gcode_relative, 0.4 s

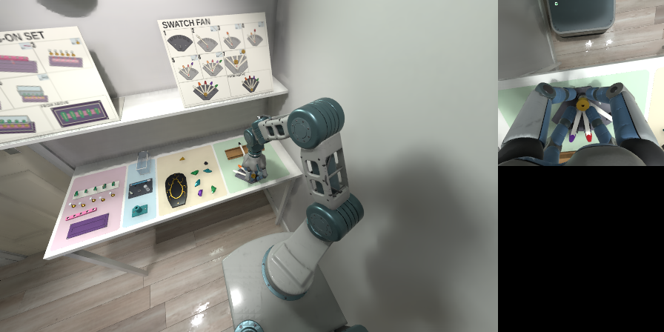R 484 -38 41, -1 0 -100, 77 64 -1, 31, tips 0 -25 157, 25 0 158, 0 25 157, -25 0 158. Base. Camera 11 139 728, 61 -19 -77, -30 -95 0

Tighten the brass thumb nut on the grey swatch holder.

G91 G1 X0.3 Y1.2 Z-0.5 A0.0 B0.2 C50.1 S29.5
M100 (middle) 0.0 -1.4 -0.6
M100 (ring) 0.9 0.0 -0.6
M100 (base) 0.1 0.0 0.1
